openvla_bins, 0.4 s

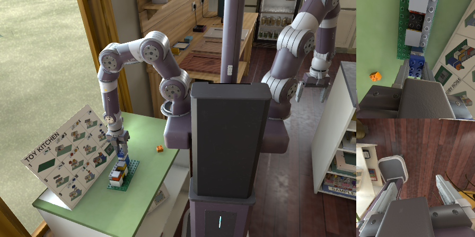R 603 -90 1136, 5 80 60, 99 3 -12, 94. L -276 162 1216, 5 80 60, -97 -9 20, 30. Base. Camera 945, -5 -80 -60

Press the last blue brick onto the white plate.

128 128 128 128 128 128 255 128 135 133 128 128 128 1 128 128 128
